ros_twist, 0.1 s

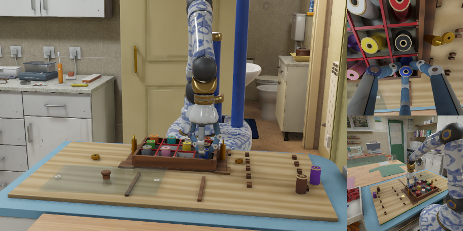R 443 54 69, 1 2 -100, 55 83 2, 21, tips 0 -18 146, 18 9 146, -16 9 145. Base. Camera 1688 158 501, -96 -15 -25, -16 99 1

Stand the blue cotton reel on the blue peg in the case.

twist: {linear: {x: 0.000, y: 0.000, z: 0.000}, angular: {x: 0.00, y: 0.00, z: 0.00}}
gripper: {position: 0.006}
thumb: {thumb_x: 0.000, thumb_y: -0.044, thumb_z: 0.024}
index: {index_x: 0.042, index_y: 0.028, index_z: 0.030}
middle: {middle_x: -0.048, middle_y: 0.022, middle_z: 0.030}
cmd_vel: {linear: {x: 0.000, y: 0.000}, angular: {z: 0.00}}
